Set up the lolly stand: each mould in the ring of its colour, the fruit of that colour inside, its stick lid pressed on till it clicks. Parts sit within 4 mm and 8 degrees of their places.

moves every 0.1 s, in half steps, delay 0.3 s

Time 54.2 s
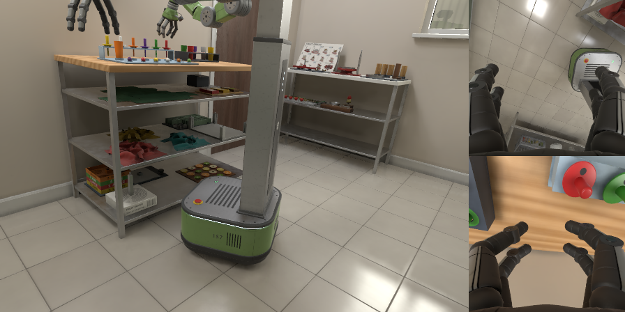C520 R396488720471594518449500414049t518467647i518533647m482532646r482468646e468465667 L395493489500600500529500596126t518574647i518426647m482426647r482574647e455455529

R461500395e486498458
R461498395e485496459
R462498397e481496460
R462500397e477498462
R461502395e476496460
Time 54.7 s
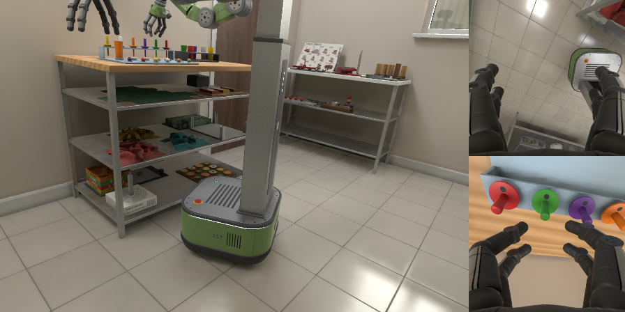C520 R384488688471594518449500414049t518467647i518533647m482532646r482468646e465466652 L394493489500600500529500596126t518574647i518426647m482426647r482574647e455455529

R462504397e476492460
R463504398
R462504397
R462506397
R463506398
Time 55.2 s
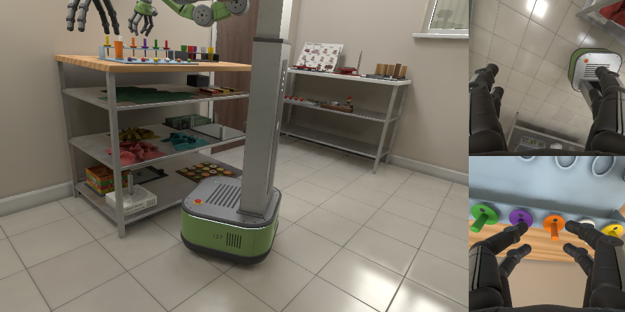C520 R374488663471594518449501414049t518467647i518533647m482532646r482468646e460465644 L394493489500600500529500596126t518574647i518426647m482426647r482574647e455455529

R464508400
R467510408
R477518431
R487522460
R497516484
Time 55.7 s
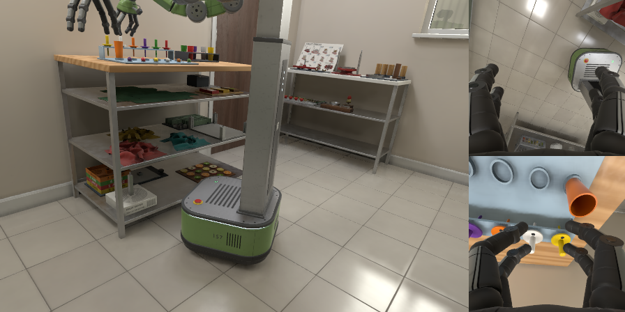C520 R362491632471594518449501414049t518467647i518533647m482532646r482468646e450461630 L394493488500600500529500596126t518574647i518426647m482426647r482574647e455455529

R501504497
hold
hold
hold
hold
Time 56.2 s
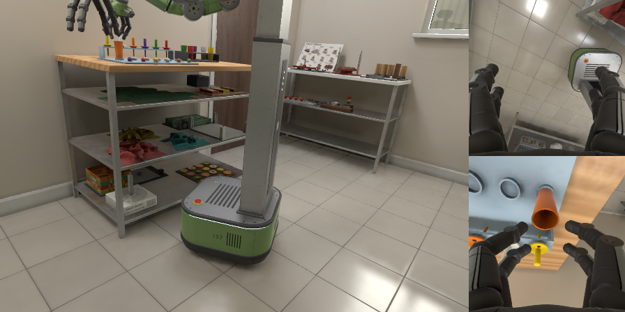C520 R359495624471594518449500414049t518467647i518533647m482532646r482468646e449461627 L394493489500600500529500596126t518574647i518426647m482426647r482574647e455455529

R503498503
R504498505
hold
hold
hold
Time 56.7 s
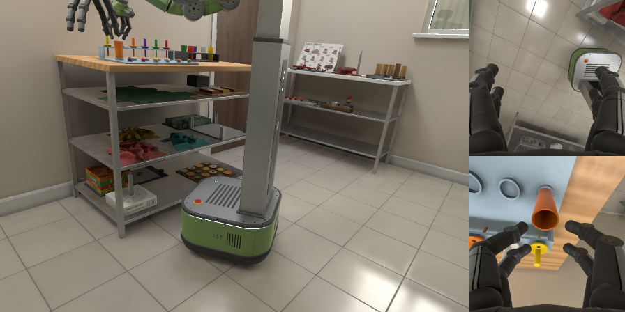C520 R359495624471594518449500414049t518467647i518533647m482532646r482468646e450461627 L394493488500600500529500596126t518574647i518426647m482426647r482574647e455455529

R501518502t500503500i500497500m500497500r500503500
R501534502t500508500i500492500m500492500r500508500
R502528504t500512500i500488500m500488500r500512500
R503512503t500512500i500488500m500488500r500512500
R503504501t500501500i500498500m500499500r500501500
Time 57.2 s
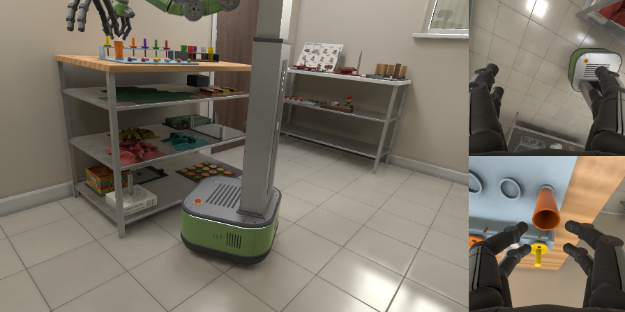C520 R359496624471594517449500414049t518468647i518532647m482532646r482468646e450462627 L394493489500600500529500596126t518574647i518426647m482426647r482574647e455455529

Rt500503498i500493497m500497498r500503498
R503502501t500506497i500487496m500494497r500506497
Rt500509497i500487496m500491497r500509497
Rt500511497i500486496m500491497r500509497
Rt500511497
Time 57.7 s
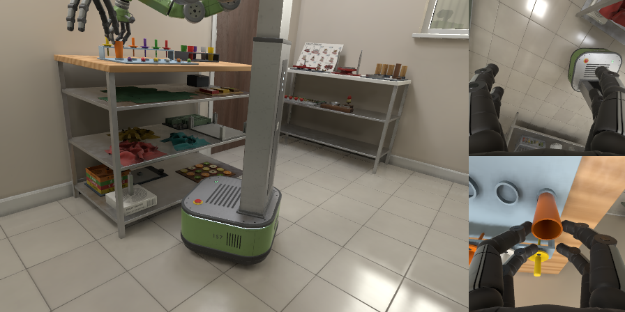C520 R359500624471594517449500414036t518475647i518526647m482522646r482478646e450463628 L395493489500600500529500596126t518574647i518426647m482426647r482574647e455455529

Ri500486496m500497499r500503499
hold
R503496501
R503478503
R507460506
